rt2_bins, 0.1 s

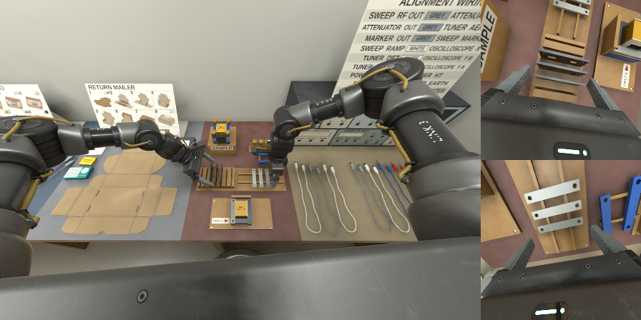R 481 -171 60, 0 0 -100, 100 -8 0, 110. L 503 97 73, -5 -58 -81, -100 8 0, 110. Base. Head -4 54. Camera 123 -5 672, 58 -5 -81, -8 -100 0

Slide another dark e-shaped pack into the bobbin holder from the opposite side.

0 128 128 128 128 128 128 0 128 128 128 128 128 128 60 128 128 128 128 128
